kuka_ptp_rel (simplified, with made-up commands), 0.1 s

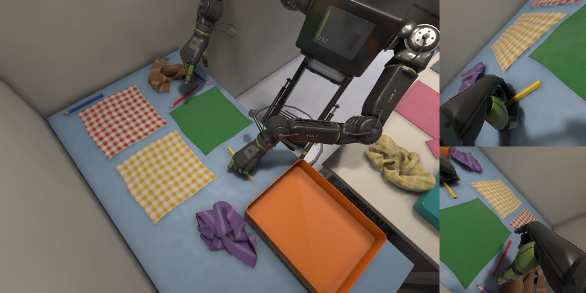R joints -18 133 -8 119 75 -19 60, 447 -373 141, 0 0 -100, 100 0 0, 72, tips 15 -12 123, 15 106 124, 6 43 74, -10 40 66, -21 39 60. L joints 59 6 -65 68 33 -65 37, 596 -47 -5, 0 0 -100, -93 36 0, 12, tips 17 -27 106, 17 -66 107, 6 -43 75, -10 -40 66, -22 -39 60. Torso joints 350. Base. Camera 961 68 830, -40 -24 -88, -59 81 5

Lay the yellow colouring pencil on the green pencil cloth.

R: PTP_REL {A1 -0.12, A2 0.04, A3 0.05, A4 -0.09, A5 0.10, A6 0.05, A7 -0.07}
R: GRIP(71.7)
L: PTP_REL {A1 0.01, A2 -0.08, A3 0.00, A4 -0.22, A5 0.03, A6 0.10, A7 -0.08}
L: GRIP(12.4)
